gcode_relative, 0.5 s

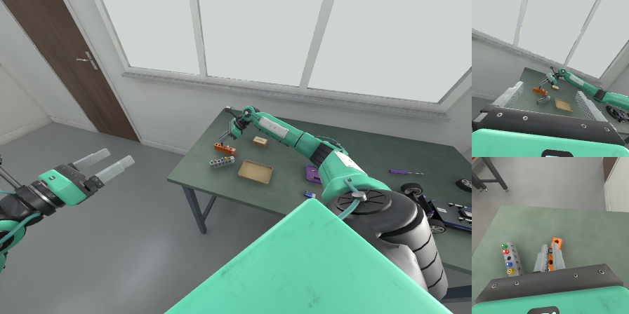R 713 -368 882, 40 58 -70, 82 -57 0, 9. L 522 41 1129, 44 -90 -7, -87 -44 22, 110. Camera 122 -48 1404, 59 -41 -70, -57 -82 0

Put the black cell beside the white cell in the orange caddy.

T1 G91 G1 X-0.6 Y0.1 Z-10.9 A-0.2 B-0.4 C0.0 S0.3
T2 G91 G1 X0.0 Y-0.1 Z0.0
